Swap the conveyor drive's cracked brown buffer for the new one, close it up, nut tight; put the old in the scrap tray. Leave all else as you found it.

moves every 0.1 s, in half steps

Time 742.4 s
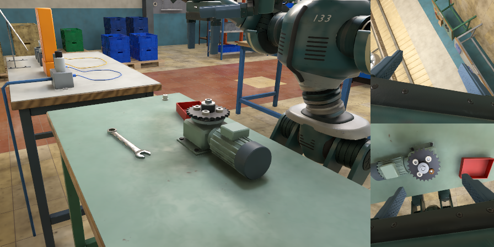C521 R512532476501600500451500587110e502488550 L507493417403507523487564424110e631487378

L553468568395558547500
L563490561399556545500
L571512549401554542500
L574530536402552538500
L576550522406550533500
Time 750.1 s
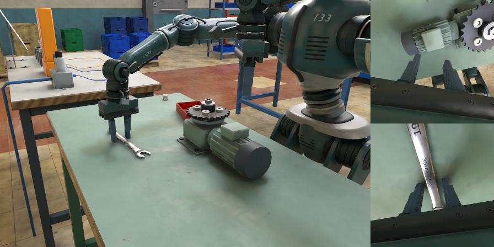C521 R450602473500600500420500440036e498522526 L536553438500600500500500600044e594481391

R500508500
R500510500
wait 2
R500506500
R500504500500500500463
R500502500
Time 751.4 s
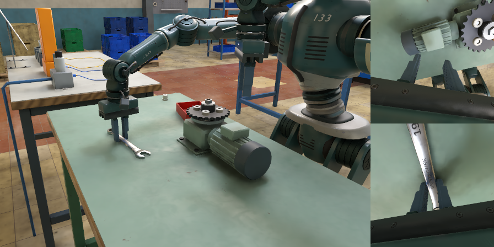C521 R450602473500600500420500440018e498522526 L536553438500600500500500600044e594481391

R506450502
R522428511500498500500
R540420524500496500500
R555424534498496499500
R566430537498496499500
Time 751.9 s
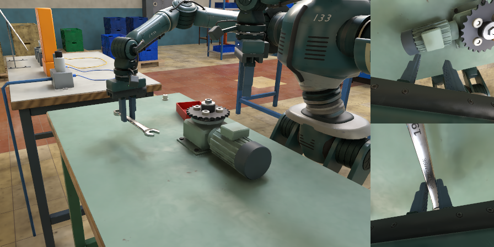C521 R457584477499600500421499438018e497508539 L536553438500600500500500600044e594481391

R570434538500494497500
R570434538500494497500e515444565
R569434540501494498500
R569434540501494498500
R567436538500494497500
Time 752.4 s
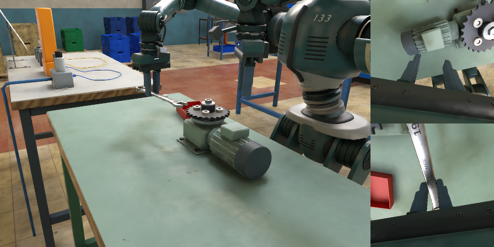C521 R475567488499600500425499434018e501493557 L536553438500600500500500600044e594482391

R564440536500496497500
R554460530500496500500
R542484522500496500500
R525514513
R510530506
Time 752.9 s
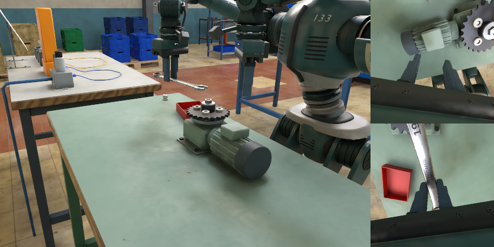C521 R488559495499600500427499431018e505490568 L536553438500600500500500600044e594482391

R503524503500500497500
hold
hold
hold
R496514502
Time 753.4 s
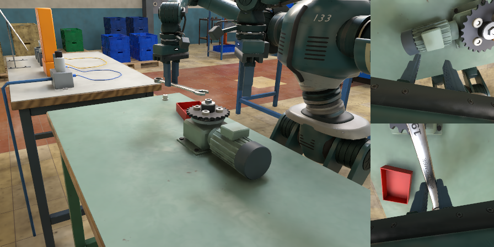C521 R488563496500600500427500431018e504491568 L536553438500600500500500600044e594482391

R492526506500502500500
R495526506
R499516502
R505508497e496512502
R510502495e495516503
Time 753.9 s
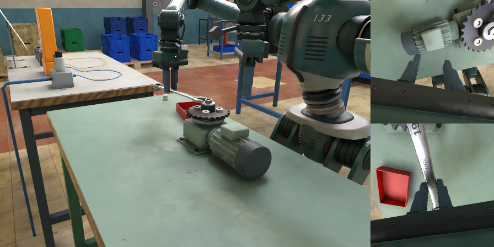C521 R488568496500600500427500432018e503494568 L536553438500600500500500600044e594482391

R511498493e497506500
R511498493
R512498492
R511498493
R507498495
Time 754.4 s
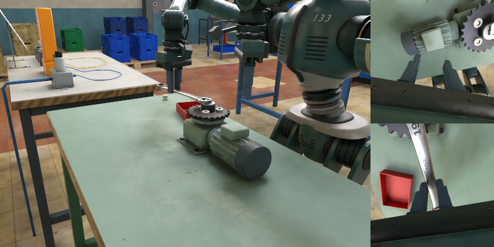C521 R491568495500600500427500432018e503494567 L536553438500600500500500600044e594481391

R503500497498500499500
hold
hold
R505498497
R510500495
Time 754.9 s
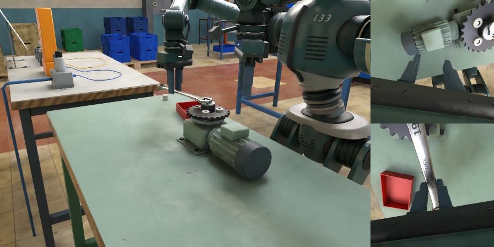C521 R492568494500600500427500432018e502494567 L536553438500600500500500600044e594481391

R507500495
R501502496500498500500
R491502489500490500500
R481500479500478500500
R476498472500472500500
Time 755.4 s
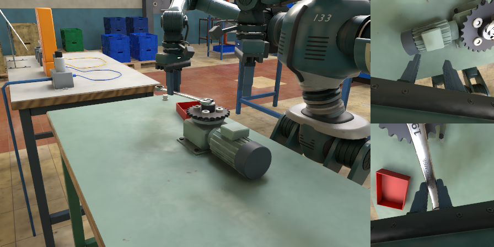C521 R490569491500600500435500424018e502495564 L536553438500600500500500600044e594481391

R476498467500468500500
R477500465500468500500
R478500464499468502500
R481498463499468502500
R484498463499470502500
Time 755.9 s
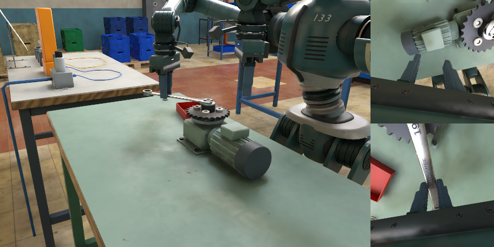C521 R485569482500600500458500409018e499497555 L536553438500600500500500600044e594481391

R487498468499474502500
R491500474499480502500
R494500485499490502500
hold
hold
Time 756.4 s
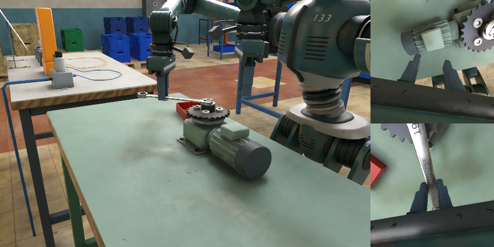C521 R483569477500600500474500403018e499498549 L536553438500600500500500600044e594481391

R499500504499504502500 L485498521
R498500506500506500500 L470496545
R488498505500506500500 L456494568e442490553
R477496502 L449492580e436490566
R474488499 L445490584500502500500e435496571
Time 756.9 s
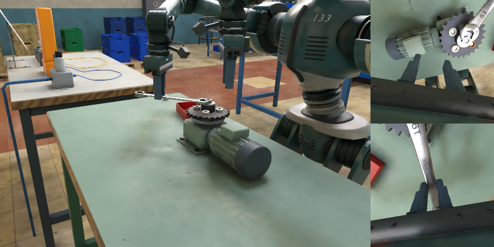C521 R480568478499600500471500404018e499498550 L526551454500600500501500600044e582480401

R479478500 L446494583e439502572
R479468498500508500500 L453504571
R477468496500514500500 L462518557
R465490494500522500500 L477532533
R452518491500530500500 L490540515
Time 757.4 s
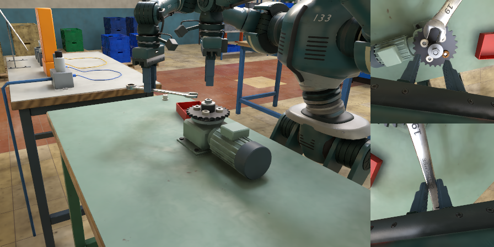C521 R472563477499600500459499409018e499497548 L517556468501600500501500600044e569483416

R445534490500534500500 L497528503
R445538490500536500500
R447538492500536500500
R447544492500534500500
R447556492499534502500
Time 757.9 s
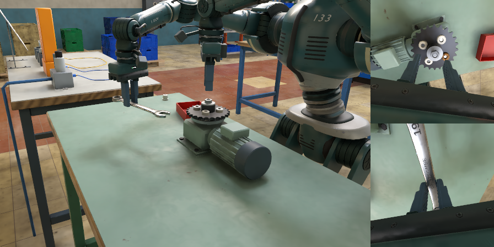C521 R457575474500600500431500427018e497505538 L517558469500600500501500600044e568484416

R448570493499532502500
R460584495500526500500
R473592495500518500500
R487582497
R496564499
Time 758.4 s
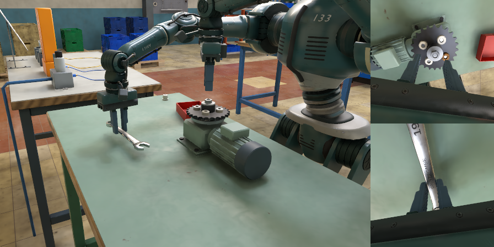C521 R449595473500600500420500440018e498520528 L517558469500600500501500600044e568484416

R500542500
R501526498
R500512500
hold
hold
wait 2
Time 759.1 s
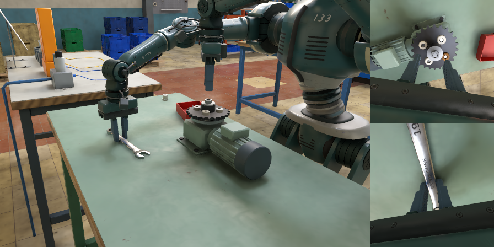C521 R449602473500600500420500440018e498524526 L517558469500600500501500600044e568484416

L502520507500502500490
L505540512
R500500500502500501500 L505544510500502500500
L500534503
L499526502
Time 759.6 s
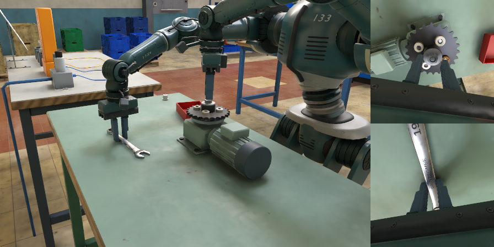C521 R449602473500600500420500440018e498524526 L517565470500600500502500600034e566488417

L500520500e496502505
L500512500
hold
hold
L500500500500500500466
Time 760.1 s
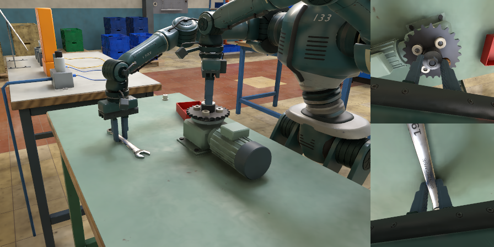C521 R449602473500600500420500440018e498524526 L517569470500600500503500600034e565488417

hold
hold
hold
hold
hold
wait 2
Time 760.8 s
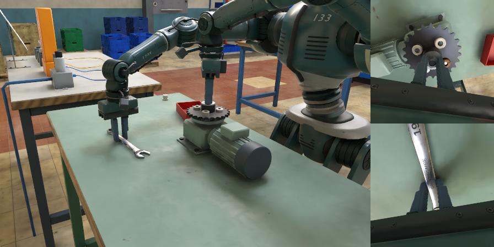C521 R449602473500600500420500440018e498524526 L517569471500600500503500600018e565488417

R500500500500500500513 L501498498500454500500
L500498500500408500500
L500498500502390501500e508470522
L500498500502388501500
L500498500502388501500
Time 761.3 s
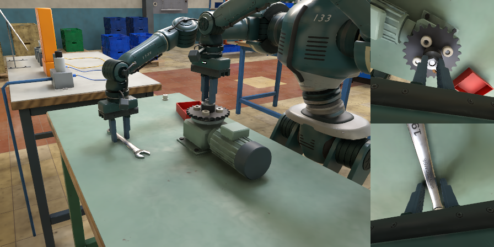C521 R449602473500600500420500440031e498524526 L517569470500600499427500568018e566483421

R500496500 L498498499502386501500e509470526
R502474501500496500500 L498498499502386501500
R502450504500486500512 L498498499502388501500e510470532
R508442512500458500500e494450526 L498496499503388503500
R516446519500432500500e493454539 L498496499503388503500e509480521
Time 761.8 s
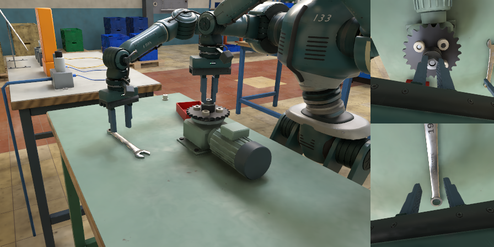C521 R451592475499600500435500424043e497518530 L518569470500600500404500471018e569476429

R519458524500416500500 L498498499502388501500e502494504
R519470524501410498500 L498498499502388501500e501500498
R521478525501408498500 L498496499502388501500e502498501
R522478524500408500500 L498496499502388501500e502496504
R519478524500408500500 L498498499502386501500e502496501
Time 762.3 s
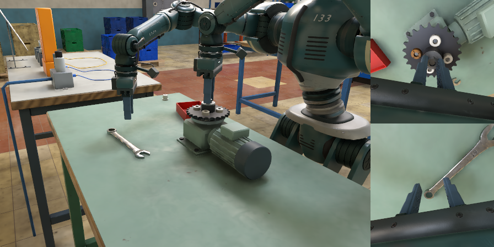C521 R456584481499600499513500401043e496511542 L518569470500600500477500403018e569475431

R519478524501408498500 L498498499502386501500e500498500
R519480524501408498500 L498498499503388500500e501502496
R521478525501408498500 L498498499503388500500e501500498
R521478525500408500500 L498498499502388501500e503498500
R519478524500408500500 L498498499502388501500e501498498
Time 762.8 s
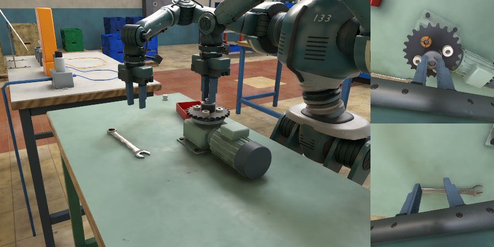C521 R461578488499600499583500445043e496508553 L518569471500600499572499431018e569475431

R519478524501408498500 L498498499502388501500e501498498
R521478525501406498500 L498498499502390501500e501500496
R521480525501406498500 L498498499502400501500e503498497
R521478525501408498500 L498498499503418503510
R519478524500408500500 L498498499502452501509
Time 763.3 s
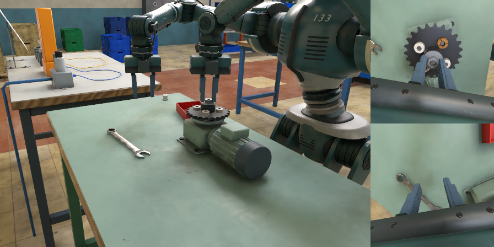C521 R466572494500600500598500520043e498506562 L517569470500600500600500507022e569474431

R521480525500408500500 L500498500500482500500
R519478524501408498500
R519478524501408498500
R521478525500408500500e511494530
R521478525500408500500e513492532 L502502501500508500500
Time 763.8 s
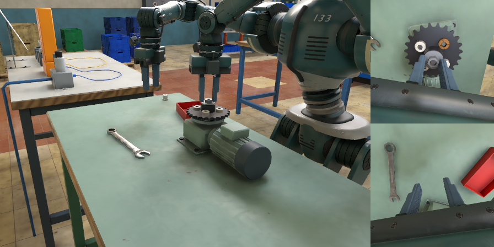C521 R471567501499600499549501587043e500506571 L517569470500600499599500515027e570474432

R521478525501408498500e511496527 L502500501500546500500
R519478524501408498500e511498527 L500500500500588500500
R519478524501408498500 L501502498498608499500
R521478525500408500500 L501502498497612500500
R519480527502408501500 L500500500497612500500
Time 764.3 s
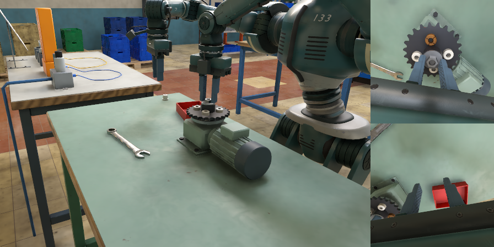C521 R477560508500600499466501594043e504506579 L517569470500600500582500443027e568479425

R519480524502410501500 L500500500498612499500
R516482519501424498500 L500500500498612499500
R511486515501444498500 L500502500500612500500
R506494508500470500500 L500502500500612500500e496524481
R503498503500490500500e503494503 L500502500497612500500
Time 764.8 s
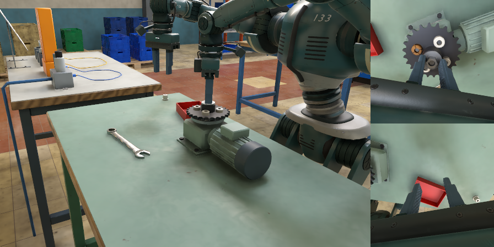C521 R480556512499600499419500558043e506507584 L517569470500600500482500402027e566487418

L500500500499612502500
L501500498498612499500
L500500500498612499500
L499500502500612500500
L500500500500612500500e498516490
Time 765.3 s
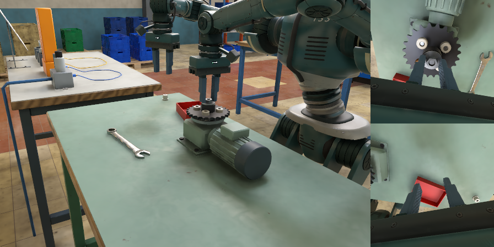C521 R480556513500600500419500558043e506506584 L517569470500600500406500465027e564494414

L503502500497614500500
L502500501497614500500
L500502500498612499500
L498500499500612500500
L500500500500612500500
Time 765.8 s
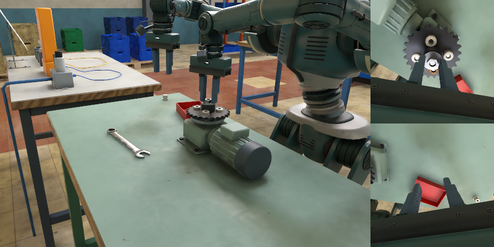C521 R480556512500600500419500558043e506506584 L517569470500600500423500564027e564500412

L502500501498612499500e498514496
L500500500498612499500
L500500500498612499500
L500502500500608500500
L500502500499592502500
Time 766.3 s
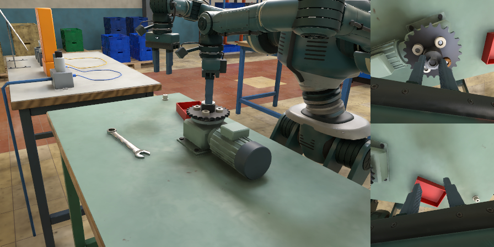C521 R480556512500600500419500558043e506506584 L517569470500600500514500599027e563505410

L500500500499570502473
L500500500500538500500e499500502
L500500500
hold
hold
hold
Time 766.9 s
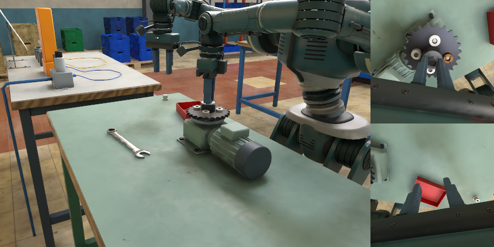C521 R480556512500600500419500558043e506506584 L517569470500600500537500593018e563505410

L500500500500454500500
L500500500500408500500
L500500500500390500500
L498500499500388500500e503480505
L498500499502386501500
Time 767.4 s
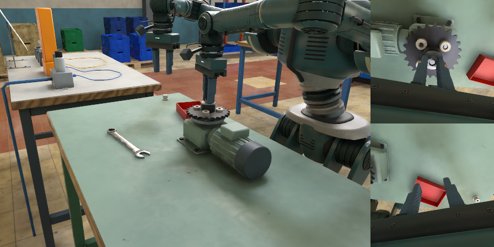C521 R480556513500600500419500558043e506506584 L517569471500600500464500593018e563502411

L498500499502386501500
L500500497503388500500
L500500497503388500500e505478504
L500498497502388501500
L500498497500388500500
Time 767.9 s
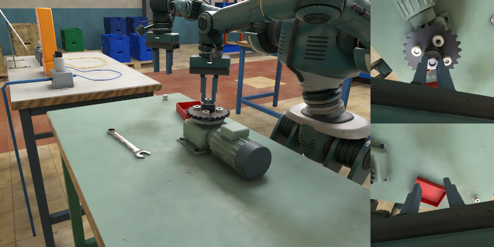C521 R480556513500600500419500558043e506506584 L517569471500600500400500506018e564497413

L500498497500386500500
R500500500 L500498497502386501500
L500498497502388501500
L501498498502388501500e507470514
L501498498500388500500
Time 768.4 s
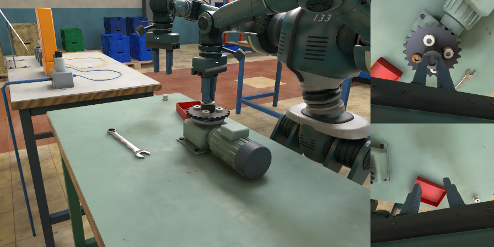C521 R480556513500600500419500558043e506506584 L517569471500600500445500417018e565492416

L501498498500388500500
L501498498500386500500
L501498498503386500500
L501498498503388500500
L501498498502388501500e509466526
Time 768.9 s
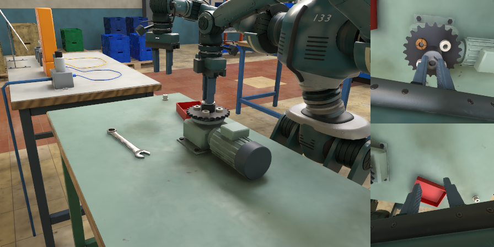C521 R480556513500600500419500558043e506506584 L517569470500600500535500406018e566485420

L500498500502388501500
L500496500503388500500
L500496500503388500500
L500496500502390501500
L500496500502408501500
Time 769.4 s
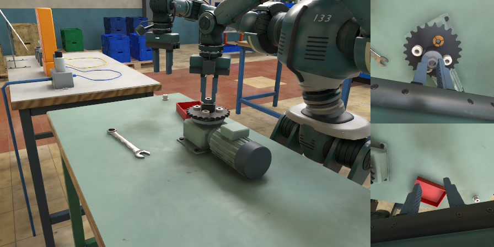C521 R480556513500600500419500558043e506506584 L518569470500600499600500491018e568477428

L499496502502432501510
L499496502502462501509
hold
hold
L501502498500508500500
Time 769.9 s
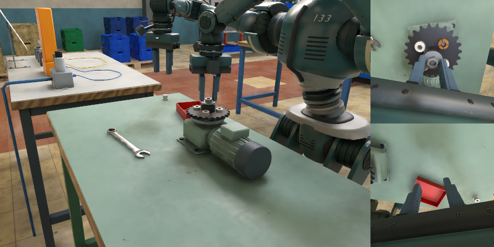C521 R480556513500600500419500558043e506506584 L517568470500600500599500514027e569474431

L501502498498546499500
L500500500498588499500
L500500500500608500500
L500502500499612502500
L502502501497612500500
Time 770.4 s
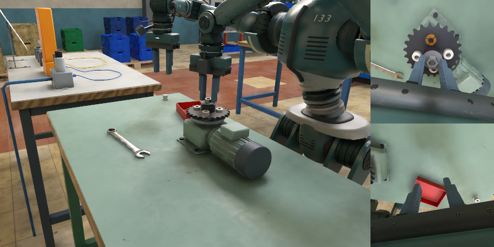C521 R480556513500600500419500558043e506506584 L517568470500600500576500435027e568480424

L500500500497612500500e492524478
L500500500498612499500
L500500500498612499500
L500502500500612500500
L500502500500612500500
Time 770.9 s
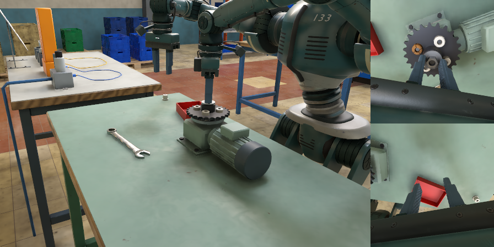C521 R480556513500600500419500558043e506506584 L517568470500600500482500402027e566488418

L501500498497612500500e496522486
L500500500497612500500
L502500501500614500500
L500502500500612500500
L500500500500612500500e496518492
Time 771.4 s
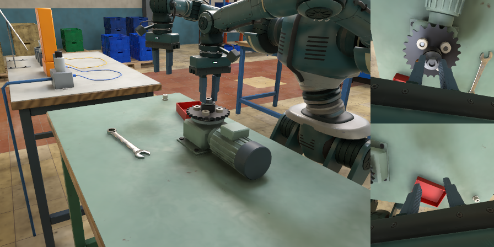C521 R480556512500600500419500558043e506506584 L517568470500600500406500466027e564495413

L500500500497612500500
L500500500497612500500
L502502501498612499500
L500502500498612499500
L500500500500612500500
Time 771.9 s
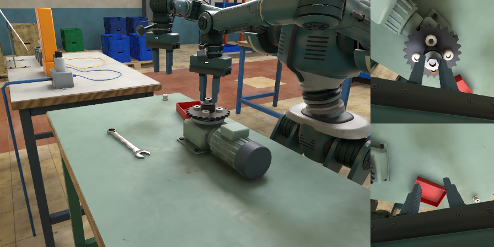C521 R480556513500600500419500558043e506506584 L517568470500600500417500556027e563500412

L500500500500612500500e498512496
L500500500498612499500
L500500500497612500500
L500500500500610500500
L500500500500592500500
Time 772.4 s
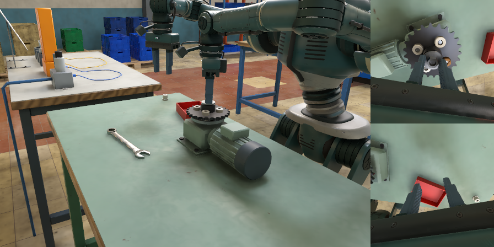C521 R480556513500600500419500558043e506506584 L517568470500600500514500599027e563504410

L500500500498568499500
L500500500497538500500
L500500500500514500500
hold
L500500500500500500473
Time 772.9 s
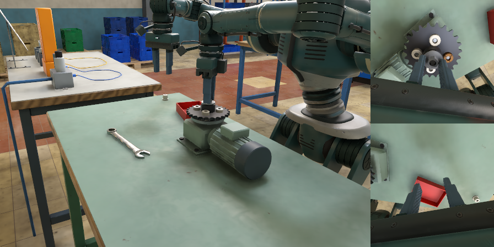C521 R480556513500600500419500558043e506506584 L517568470500600500537500593027e563506410

hold
hold
hold
hold
hold
L500500500500452500500
